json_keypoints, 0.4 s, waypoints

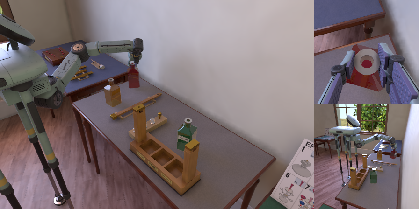R 870 70 962, 23 59 -77, 93 -36 0, 36. Base. Camera -95 -1180 1692, 57 59 -57, 71 -70 -1
{"arm": {"points": [842.3, -0.5, 1054.9, 844.0, 80.2, 961.9, 895.7, 60.1, 961.9]}, "base": [0.0, 0.0, 0.000]}

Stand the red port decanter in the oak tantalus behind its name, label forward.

{"arm": {"points": [744.8, -118.1, 1095.7, 778.9, -46.8, 1002.9, 811.3, -75.3, 1002.9]}}
